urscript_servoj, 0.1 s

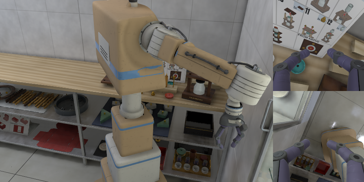R joints 70 67 -90 119 -84 -18 -26, 262 -421 176, -4 -11 -99, -98 21 2, 33, tips 0 -25 146, 0 25 146. L joints 62 45 -80 91 -74 -60 -62, 480 425 185, 48 44 -76, 88 -29 38, 35, tips 0 26 146, 0 -25 146. Torso joints 644. Base. Camera -333 -978 838, 30 82 -49, 94 -35 0
servoj([1.2188, 1.1718, -1.5717, 2.0715, -1.4594, -0.3189, -0.4625]) # right
rq_move(188) # right
set_thumb([0.000, -0.025, 0.146]) # right
set_index([0.000, 0.025, 0.146]) # right
servoj([1.0788, 0.7810, -1.3945, 1.5906, -1.2887, -1.0529, -1.0846]) # left
rq_move(185) # left
set_thumb([0.000, 0.026, 0.146]) # left
set_index([0.000, -0.025, 0.146]) # left
set_torso([0.644])
set_base([0.000, 0.000, 0.0000])

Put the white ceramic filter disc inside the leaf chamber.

servoj([1.2188, 1.1708, -1.5719, 2.0709, -1.4595, -0.3197, -0.4623]) # right
set_thumb([0.000, -0.026, 0.146]) # right
set_index([0.000, 0.024, 0.146]) # right
servoj([1.0552, 0.9467, -1.4278, 1.7481, -1.2079, -0.8914, -1.3298]) # left
rq_move(225) # left
set_thumb([0.000, 0.019, 0.144]) # left
set_index([0.000, -0.016, 0.143]) # left
set_base([0.000, 0.000, 0.0002])
